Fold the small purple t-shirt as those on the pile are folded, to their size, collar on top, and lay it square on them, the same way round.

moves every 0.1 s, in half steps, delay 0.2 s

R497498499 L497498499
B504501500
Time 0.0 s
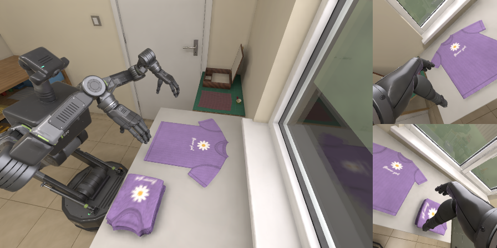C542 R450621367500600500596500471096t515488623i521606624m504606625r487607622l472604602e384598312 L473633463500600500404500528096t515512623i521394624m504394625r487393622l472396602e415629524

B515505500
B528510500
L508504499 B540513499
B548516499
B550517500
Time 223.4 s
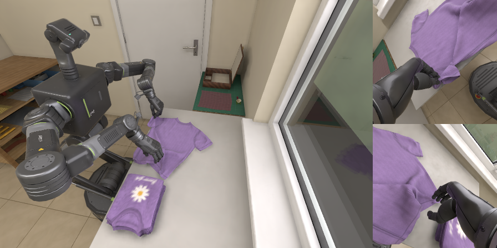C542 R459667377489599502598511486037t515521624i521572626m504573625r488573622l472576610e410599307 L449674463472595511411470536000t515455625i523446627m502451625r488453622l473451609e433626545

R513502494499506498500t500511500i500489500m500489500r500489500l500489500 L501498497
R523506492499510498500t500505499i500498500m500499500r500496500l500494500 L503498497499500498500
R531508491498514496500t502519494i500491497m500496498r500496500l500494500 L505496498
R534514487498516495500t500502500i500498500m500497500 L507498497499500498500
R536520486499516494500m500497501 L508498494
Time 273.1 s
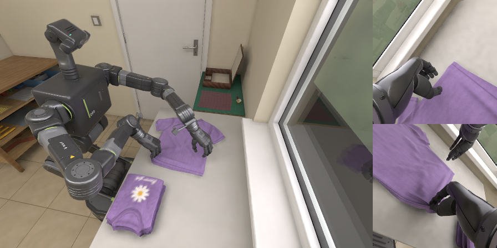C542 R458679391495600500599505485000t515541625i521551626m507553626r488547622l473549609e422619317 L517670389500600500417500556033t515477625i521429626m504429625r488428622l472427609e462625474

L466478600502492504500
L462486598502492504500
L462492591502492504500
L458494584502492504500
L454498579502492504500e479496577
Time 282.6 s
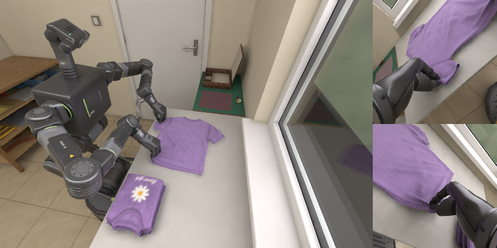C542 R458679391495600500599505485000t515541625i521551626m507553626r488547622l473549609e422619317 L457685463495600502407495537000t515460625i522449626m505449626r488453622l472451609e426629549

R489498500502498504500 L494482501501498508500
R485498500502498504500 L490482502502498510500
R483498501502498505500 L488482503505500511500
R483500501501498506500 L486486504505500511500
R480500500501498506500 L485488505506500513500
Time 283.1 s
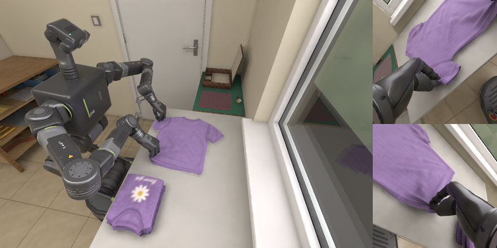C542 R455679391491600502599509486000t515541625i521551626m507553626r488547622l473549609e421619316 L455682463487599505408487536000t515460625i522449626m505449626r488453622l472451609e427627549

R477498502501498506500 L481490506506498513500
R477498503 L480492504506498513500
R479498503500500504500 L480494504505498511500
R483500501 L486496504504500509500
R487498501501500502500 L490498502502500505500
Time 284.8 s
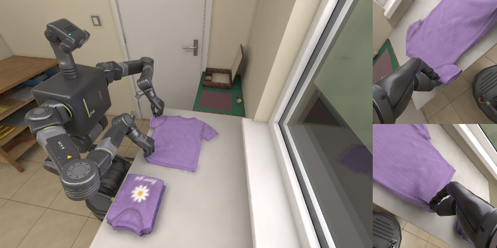C542 R449678392488599502598512487000t515541624i521551626m507553626r488547622l473549609e421618316 L453673465479598508408478533000t515460625i522449626m505449626r488453622l472451609e430623548

R511492495499502494500 L536468488495496485500
R511492495499502494500 L543472488496498486500
R512494493499502492500 L546474486496498486500
R513496494499504492500 L545480487496496486500e513494490
R513496494499504492500 L545486487496496486500
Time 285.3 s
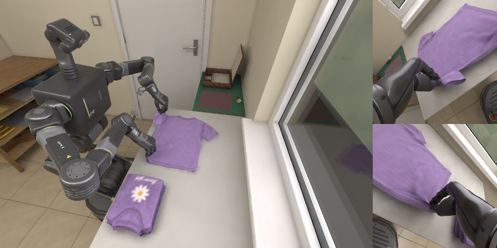C542 R453676391495600501599505485000t515541624i521551626m507553626r488547622l473549609e420618315 L464665462492600503405491531000t515460625i522449626m505449626r488453622l472451609e432622546

R513498494499504492500 L546492486496496486500
R515500494499504492500 L545500487496496486500
R515502495499502492500 L545508487495496485500
R515504495498502490500 L547516488495496485500
R514504496498504490500 L545522487495496485500
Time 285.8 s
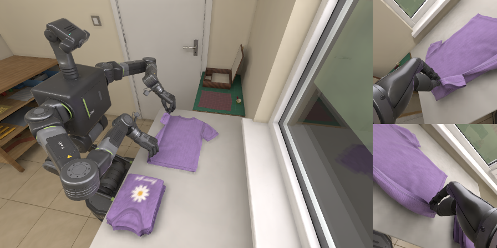C542 R457676389502600499598498482000t515541624i521551626m507553626r488547622l473549609e421619316 L477663459504600499404504528000t515460625i522449626m505449626r488453622l472451609e436624543

R514506498498504490500 L540524487495496485500
R514506498500502489500 L535528489495494483500
R512508497498502490500 L529530492495494483500
R509508496498502490500 L525532493497496484500
R508508499499502492500 L519532494498496486500e501520493
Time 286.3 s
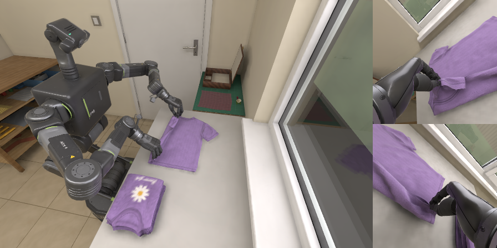C542 R462678388511599498597489480000t515541624i521551626m507553626r488547622l473549609e421621317 L489670455518598496404518523000t515460625i522449626m505449626r488453622l472451609e437630540

R505506498499502494500 L513526494497496488500
R504504498 L507518495496498491500
R499502498499500498500 L502508499
R497500499499500498500
L498498501
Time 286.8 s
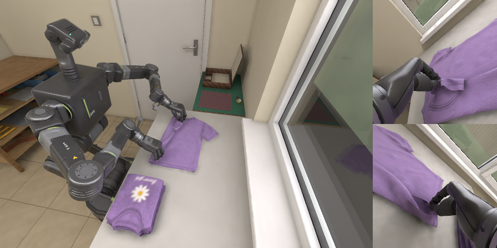C542 R464680388516599496596484478000t515541624i521551626m507553626r488547622l473549609e422623318 L494677454528596494406529520000t515460625i522449626m505449626r488453622l472451609e436634539

hold
hold
hold
R502498499499500494500 L500502500499500494500
R506500499497500488500 L502506499498500486500
R506500499496502486500 L502508499497500484500
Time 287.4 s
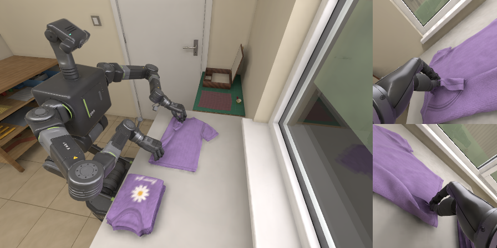C542 R465680388518598496596481478000t515541624i521551626m507553626r488547622l473549609e422623318 L494678454530595494407531520000t515460625i522449626m505448626r488453622l472451609e436635539

R506500499498502486500e507500506 L504506498497500484500
R506500499498500486500e517472514 L504506498497500484500
R507500497496500486500e528446523 L501506497496500486500
R505498496e521454517 L499502498498500490500
Re508480508 Lt507452471
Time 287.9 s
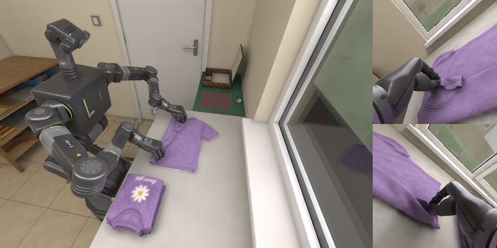C542 R467681387531595493593469479000t514541624i521551626m507553626r488547622l473549609e426618321 L496680454543590491412544519000t515460625i522449626m505448626r488453622l472451609e433639540

R497498499500500500500
hold
hold
R502498499t506540476i497477488m498487492r500502500l499502500 L502496499t506457475i496524488m499512493r500498500l500498500
R504496498t503518491i499496498m498499497r499511501l497509501 L504494498t503479490i498507496m499499497r499489501l499492501
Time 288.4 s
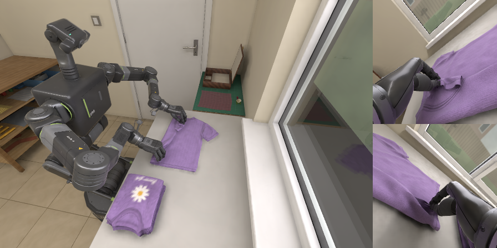C542 R468681387531595493592468479000t514541624i521551626m507553626r488547622l473549609e427616322 L496680454545589491413546519000t515460625i522449626m505448626r488453622l472451609e433639539

R505494498t501491499i500513500m497513499r499521500l498519501 L505494498t501508498i499486500m500484500r499479500l499482501
R505494498t500480500i499519499m497514499r500522500l500520500 L505494498t501520499i499482500m502482500r500479500l500480500
R505496498t501477501i499519499m497517500r501514499l501512499 L504494498t502524500i499479499m502482500r501487499l501487499
R504496498t500485501i500512499m499510500r501507500l501508499 L504494498t500516501i499488499m501492500r501493499l501492499
R504496498t500495500i500504500m499504500r500502500l501505500 L504494498t500505500i500497499m500497500l501495500
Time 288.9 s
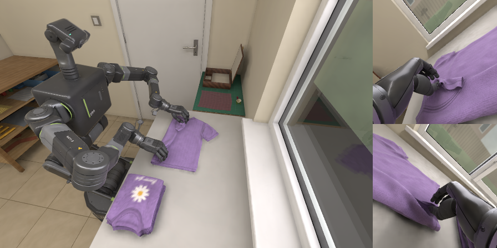C542 R469680387531595493592468479027t515526624i521568625m505568625r487570622l471569610e426615322 L497679454545589491413546519027t515474624i521432626m504431625r487431622l472431610e434639539

R505496498t500501500i500499500 L504494498i500501500
R505496498t500501500l501501500 L504494498t500498500
R504494498 L504496498m500501500
R501496497
L499498498
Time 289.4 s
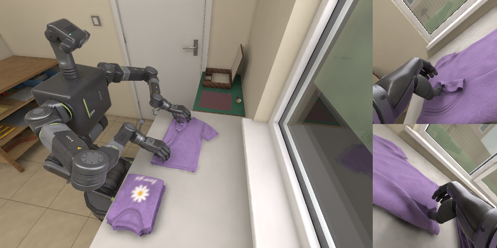C542 R471680387531595493592468479035t515522624i521571625m504572625r487572622l472574610e426615321 L499678453545589491413546519035t515478624i521428625m504428625r488428621l473426610e434639539

hold
hold
R502492499 L504490498499500503500
R507484497502500504500 L511484495501502506500
R514476496502500505500 L521476493501502508500
R519474494503500507500 L526470491503502512500
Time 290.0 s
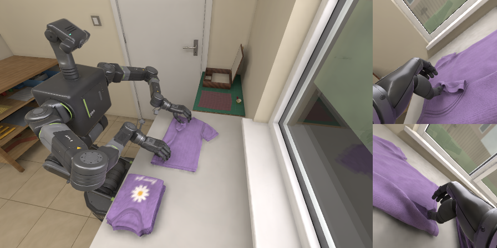C542 R472678386530595493593469479035t515522624i521571625m504572625r487572622l473574609e426613321 L500677453543590491412544519034t515478624i521428625m504429625r488428621l473426610e435638538

R528470490502500510500 L535466489504502514500e528470483
R535470489503500512500 L538466488504502514500e531468480
R541468489503500512500 L542468486504502514500e531472476
R545472487503500512500 L542472486501502513500e528478474
R545474487502500510500 L540474487502502510500
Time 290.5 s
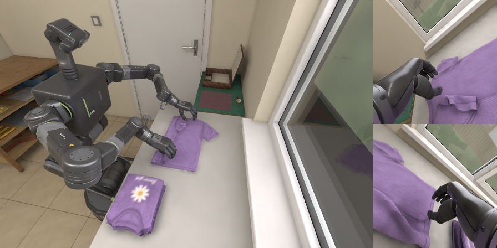C542 R479672384522597495595477478035t515522624i521571625m504572625r487572622l473574609e424608319 L508671450532594492408533521034t515478624i521428625m504429625r488428621l473426610e441632535

R538480488503500507500 L535480489502502510500
R531484491502500505500 L525486491
R523490492502500504500 L517490495502500504500
R510494498 L508494499
R502496499
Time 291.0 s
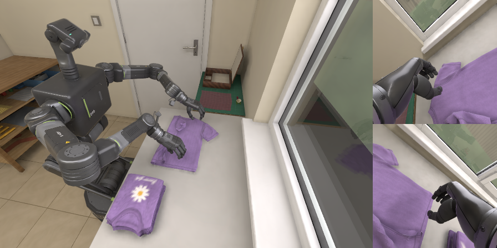C542 R490667382514599497596486478035t515522624i521571625m504572625r487572622l473574609e424603319 L518666448523597494406524523034t515478624i521428625m504429625r488428621l473426610e448628528

hold
hold
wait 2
R507498497501500502500r500497500l500497500 L507498497501502502500i500501500r500503500l500503499
R516498493t501512498i500495499m500498500 L518498492502504504500t501490498i500505499m500503499
R529500492500500504500t500502500i500499500l500499500 L531500486501506508500t500499500i500501500m500502500r500501500l500500499
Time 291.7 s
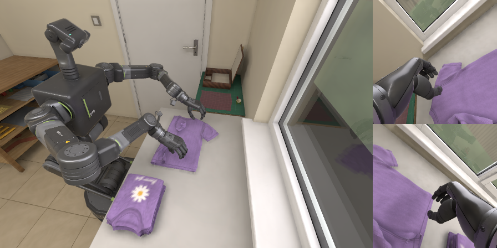C542 R490667381514599497596486478035t515522624i521571625m504572625r487572622l473574609e424603320 L518666448523597494406524524034t515478624i521428625m504429625r488428621l473426610e448627527

R536504488501500506500t500509498i500496499l500499500 L541502484502508510500t500494499i500503500m500502500r500501500l500501500
R543506488501498508500t502521493i500488497m500493498 L551504482505508511500t501480494i500511498m500506499
R542508486502500510500t500502500i500499500m500499500 L555508480505510511500t500498500i500501500m500501500
R540512487501500508500t501510497i500495499m500496499 L554512478506510513500t501488497i500507499m500505499
R538516488501500508500t498485504i500507502m500502501 L550516480506510513500t499513504i500494502m500498501
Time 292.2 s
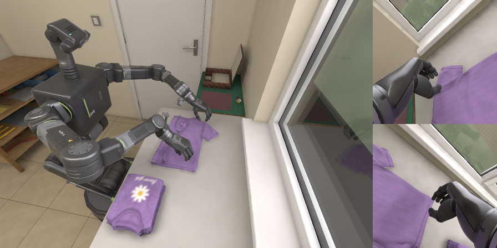C542 R499668379509600498597491478018t516534622i521565624m504568625r487569622l472571609e426603322 L528667445515599495406516529020t516468622i521434625m504432625r488430621l473429609e453626520

R531520491502500505500 L544520481504510509500i500496501m500498501e523494442
R525522491502500505500 L537522484503508507500
R516518493t500495501 L526516489502506505500
R509512496501500502500 L516510491502504504500t500502500
L507506497501502502500
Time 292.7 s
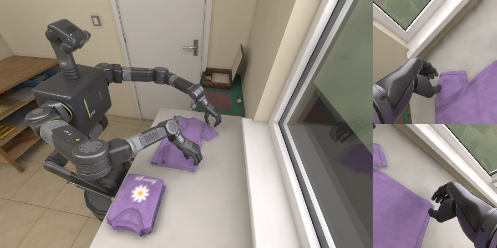C542 R509674376500600500598500478027t515526624i521568625m504568625r487569622l472571609e430607326 L541673439503600499408503539026t515473625i521432625m504432625r488431621l473429609e460625503

hold
hold
hold
R500498500
hold
R498500501 L497500499
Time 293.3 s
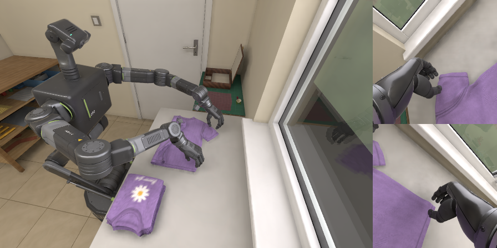C542 R509675376500600500598500478028t515525624i521568625m504568625r487569622l472571609e430607327 L543674439501600499409502540028t515475624i521432625m504432625r488431621l473429609e460625500

R497504499 L499504498500498500500
R497510497 L502510499500496500500
R496516495 L502516499500496500500
R496520495 L502518499499494498500
R497520497 L503520497499494498500
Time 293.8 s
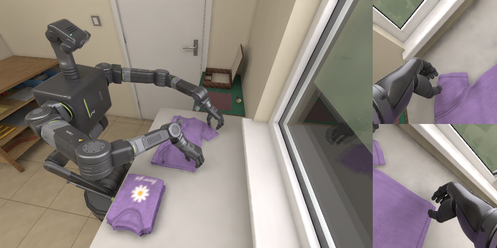C542 R510677375500600500598500478028t515525624i521568625m504568625r487569622l472571609e430608327 L544677438501600499408501539028t515475624i521432625m504432625r488431621l473429609e460626499

R497518497 L501518497500494500500
R497512497 L499514498
R497506499 L500506500
hold
hold
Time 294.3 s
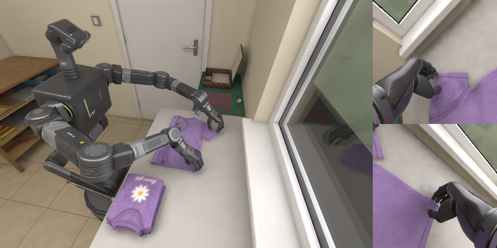C542 R509682374500600500598500478028t515525624i521568625m504568625r487569622l472571609e430611326 L544682438501600499406502535028t515475624i521432625m504432625r488431621l473429609e460628497

hold
R497498499
L498498501500498500500
L498496501
R498498501
hold
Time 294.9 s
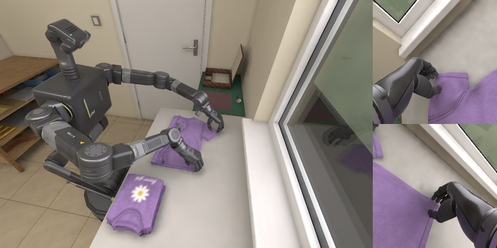C542 R509682374500600500598500478028t515525624i521568625m504568625r487569622l472571609e430611326 L545682438501600499406502534028t515475624i521432625m504432625r488431621l473429609e460628497

hold
R498498501 L496500502
R498506501 L498506501
R498512501500502500500 L498514501
R496516502 L497518499
R497514499 L498518501502500499500
R497510499 L496514502
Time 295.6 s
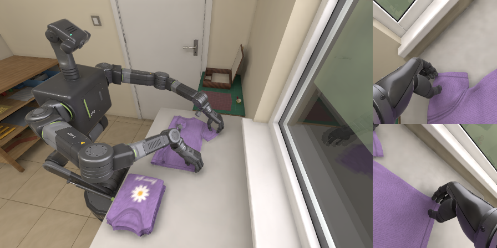C542 R509684375500600500597500477028t515525624i521568625m504568625r487569622l472571609e430612327 L545684438501600499406502534028t515475624i521432625m504432625r488431621l473429609e460630497

R497508499 L496508502
L498508501
R497506499
hold
L498506501
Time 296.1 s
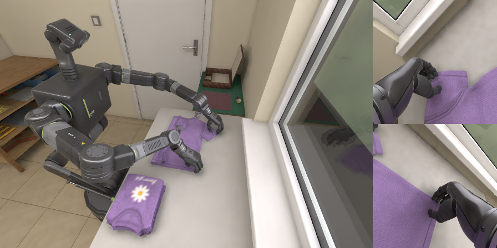C542 R509686375500600500597500477028t515525624i521568625m504568625r487569622l472571609e431613327 L545686438502600500406502534027t515474624i521432625m504432625r488431621l473429609e460630496

Rm500501501
Ri500500501
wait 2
Rt500500501m501501500
R497506499t500504500i500494500m500495500r500494500l500495500 Lt500496500i500505500m500505500r500504500l500505500
Rt500505500i500493500
Rt500506500i500493500m500495500r500494500l500495500 Lt500495500i500505500m500506500r500504500l500505500
Rt500505500i500493499m500495500r500494500l500494500 L498504501t500496500i500505500m500506500r500504500l500504500
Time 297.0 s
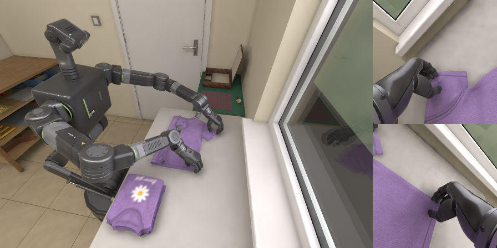C542 R509686375500600500597500477022t515527625i521564626m504565625r487565622l472567609e431613327 L545686438502600500406502534022t515473624i521435625m504435626r488434621l473433609e460630496

R498504501t500505500i500493499m500495500r500494500l500494500 Lt501496500i500505500m500506500r500504500l500504500
Rt500505500i500493500m500495500r500494500l500494500 Lt501496500i500505500m500506500r500504500l500504500
R497504499t500506500i500495500m500495500r500494500l500494500 Lt500496500i500505500m500506500r500504500l500504500
Rt500506500i500494500m500495500r500494500l500494500 L496504502t500496500i500505500m500506500r500504500l500504500
Rt500506500i500494499m500495500r500494500l500494500 Lt500495500i500505500m500506500r500504500l500504500
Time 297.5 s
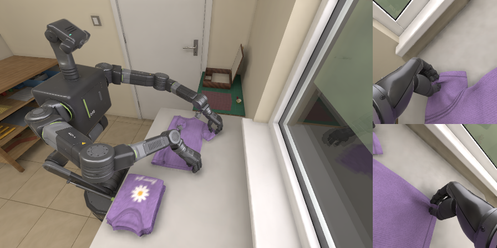C542 R509685375500600500597500477008t515533625i521554626m504558625r487556622l472559610e431613327 L545686438502600500406502534009t515468624i521442625m504444626r488439621l473439609e460630496

Rt500507500i500494499m500494500r500494499l500494500 Lt500495500i500506500m500506500r500504500l500504500
Rt500508499m500494499r500495499l501494500 Lt500495500i500506500m500506500r500504500l500505500
Rt500503499m500494500 L498506501t500494500i500506499r500504500l500505500
R497504499t501512496i499494498m500497498 Lt500493499i500505498m500503499r500504500l500505500
Rt503530488i498485494m501493496 Lt501490497i500506498m500504498r500506500l500505500
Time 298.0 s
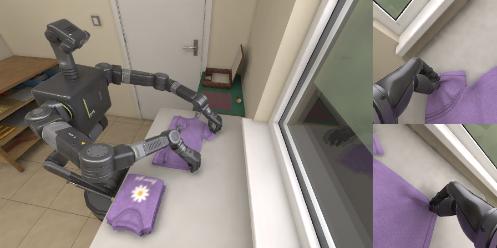C542 R509685375500600500597500477000t515536626i521550626m504551626r487548621l473550610e431613327 L545685438502600500406502534000t515464625i521450626m504452626r488446621l472446609e460630496

Rt506545476i497477488m501489493 L496506502t503473488i498515493m501508495r500506500
Rt507549471i497474486m501487493 Lt506459477i497523488m502512492
Lt507454472i495525486m502514491
R497504499 Lt507456473i494522488m502514492
Rm497486492 Li495524486
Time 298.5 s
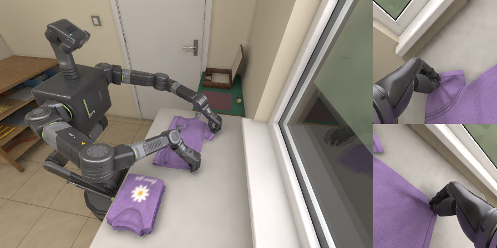C542 R509685375500600500597500477000t515540625i522550626m508551626r487547621l473549610e431613327 L545686438502600500406502534000t514461624i522452625m503452625r488453621l472451609e460630496

hold
Li496525486
hold
R497506499
hold
hold
hold
R497504499 L498506501
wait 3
R497502499 L496498502
R497500499 L495488504
R497494499 L493474505
R496488500501498502500 L490462507
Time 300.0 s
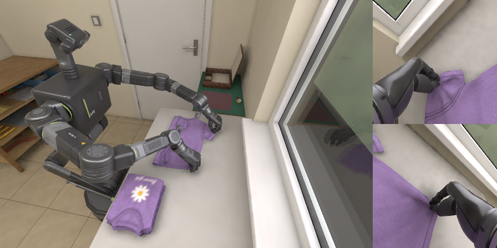C542 R509685375500600500597500477000t515540625i521550626m507552626r487547621l473549610e431613327 L544685438502600500406502534000t514460624i522451625m504451626r488453621l472451609e460630497

R494484501 L484454507499498503500
R494482501499500503500 L480452509500496504500
R494482501500500504500 L478452510502496505500
R494484501502500505500 L474456509503498507500
R492486501503500507500i496473485 L468460512504498509500
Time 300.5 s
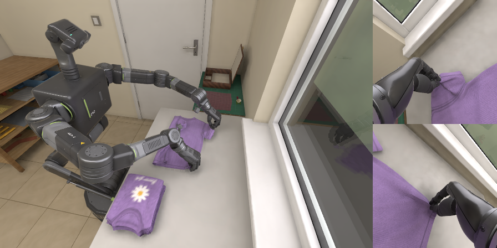C542 R508683375498600500597502478000t515540625i521550626m507552626r487547621l473549610e430611326 L541675440500600500405500532000t513460624i522451625m504451626r488453621l472451609e460625502

R490486502502500510500 L464462512503496512500
R488488503502500510500 L462468512503496512500e498476516
R487490501502500510500 L460474513503496512500
R487490501502500510500 L455480513504496514500
R486490502502500510500 L453482512504494514500
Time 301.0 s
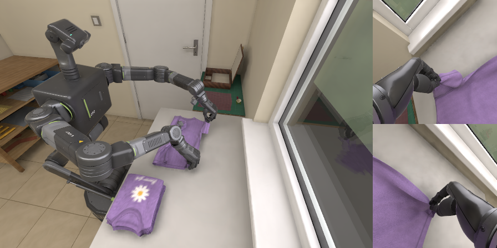C542 R506679375490599502597510478000t515540625i522550626m507552626r487547621l473549610e430608326 L532666443491600503405491529000t513460624i522451625m504451626r488453621l472451609e459620508

R485492505503500512500 L453486512506494513500
R483494505503500512500 L451490513506494513500
R482496504502500510500 L451494513504496514500
R482498504502500510500 L452500515503496512500
R484498503502500510500 L453508512503496512500
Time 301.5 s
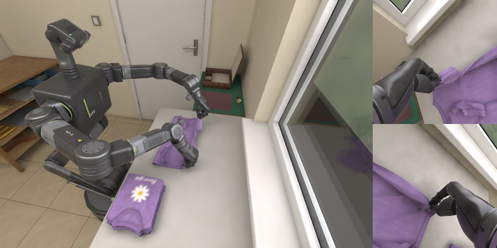C542 R502678376480598504595520478000t515540625i522550626m507552626r487547621l473549610e430607326 L519662446479598506405478524000t513460624i522451625m504451626r488453621l472451609e457618513

R483500505502500510500 L452514510502494514500
R482502504502500510500 L453520512502494514500
R485504505502500510500 L455524511504496514500e493504514
R486504502503500512500 L458526510504498514500
R485504505503500512500 L464526507505498515500
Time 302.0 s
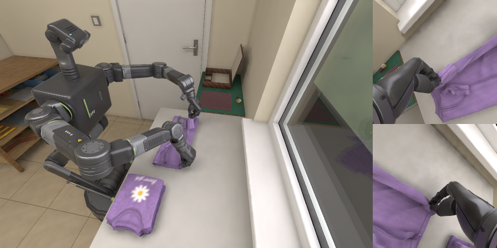C542 R497678377471596506593529479000t515540625i522550626m507552626r487547621l473549610e430608327 L506666450468594506408467519000t513459624i522451625m504451626r488453621l472451609e455620518

R486506504503500512500 L470530507503496516500
R490508502502500510500 L476530506501498513500
R492506501501500508500 L483524505502498510500
R494502501501500506500 L488516503503498507500
L493508499
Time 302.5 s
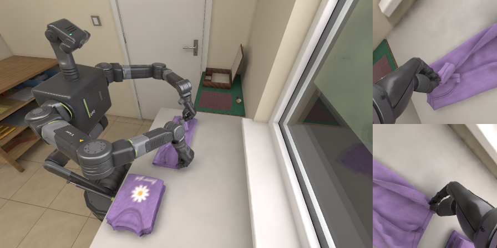C542 R494680378462592508590539479000t515540625i522550626m507552626r487547621l473549610e431609328 L498674452456589508412455516000t513459624i522451625m504451626r488453621l472451609e454623518

R497500499
hold
hold
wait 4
R500496500501500497500 L502490499499502498500
R502494499 L507482497498502496500
